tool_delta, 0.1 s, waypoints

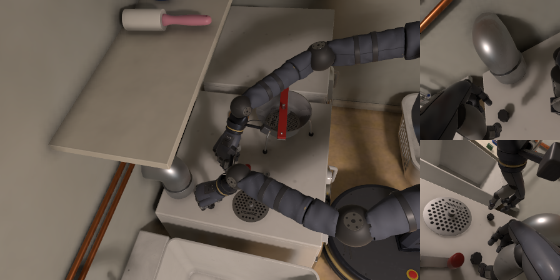R -53 996 599, 1 100 0, -60 0 -80, 23, tips 15 20 124, 15 74 126, 6 44 74, -10 40 66, -22 39 59. L -131 999 469, -1 100 3, 100 1 -4, 23, tips 15 -21 124, 15 -73 125, 6 -43 74, -10 -40 66, -21 -39 60. Base. Camera 1915, -11 81 58, 99 13 0

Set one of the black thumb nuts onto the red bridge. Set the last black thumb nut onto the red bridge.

R500501515499499494501t499500500i500500500m500500499r500500500l500500499 L503497512498496504499t500499500i500500500m500500500r500500500l500499500 B500500500
